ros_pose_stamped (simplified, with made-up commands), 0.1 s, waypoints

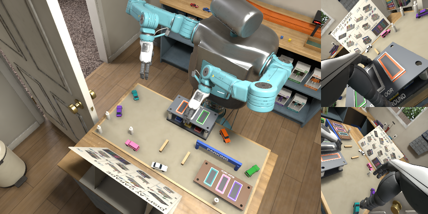R 403 -250 1110, 0 0 -100, 90 44 0, 80, tips 15 0 124, 21 94 125, 4 94 125. L 373 7 954, 0 0 -100, -100 -10 0, 96, tips 15 17 120, 21 -113 121, 4 -109 123. Base. Camera 1009 279 1910, -48 -35 -81, -62 79 2
right_pose: {position: {x: 0.4029, y: -0.2496, z: 1.1104}, orientation: {x: -0.531, y: -0.848, z: 0.001, w: 0.001}}
right_gripper: {position: 0.0795}
right_thumb: {thumb_x: 0.0154, thumb_y: -0.0004, thumb_z: 0.1244}
right_index: {index_x: 0.0213, index_y: 0.0942, index_z: 0.1253}
right_middle: {middle_x: 0.0039, middle_y: 0.0940, middle_z: 0.1254}
left_pose: {position: {x: 0.3732, y: 0.0072, z: 0.9537}, orientation: {x: 0.740, y: -0.672, z: 0.000, w: 0.001}}
left_gripper: {position: 0.0960}
left_thumb: {thumb_x: 0.0155, thumb_y: 0.0166, thumb_z: 0.1202}
left_index: {index_x: 0.0212, index_y: -0.1132, index_z: 0.1206}
left_middle: {middle_x: 0.0040, middle_y: -0.1089, middle_z: 0.1229}
base: {forward: 0.0000, left: 0.0000, turn_left: 0.000}

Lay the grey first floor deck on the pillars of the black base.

right_pose: {position: {x: 0.4033, y: -0.2498, z: 1.1103}, orientation: {x: -0.534, y: -0.846, z: -0.003, w: 0.001}}
right_gripper: {position: 0.0797}
right_thumb: {thumb_x: 0.0155, thumb_y: -0.0009, thumb_z: 0.1244}
right_index: {index_x: 0.0212, index_y: 0.0935, index_z: 0.1253}
right_middle: {middle_x: 0.0040, middle_y: 0.0942, middle_z: 0.1254}
left_pose: {position: {x: 0.3731, y: 0.0071, z: 0.9477}, orientation: {x: 0.740, y: -0.673, z: -0.001, w: -0.001}}
left_thumb: {thumb_x: 0.0147, thumb_y: 0.0123, thumb_z: 0.1213}
left_index: {index_x: 0.0213, index_y: -0.1024, index_z: 0.1248}
left_middle: {middle_x: 0.0041, middle_y: -0.1080, middle_z: 0.1229}
base: {forward: 0.0001, left: -0.0005, turn_left: 0.000}
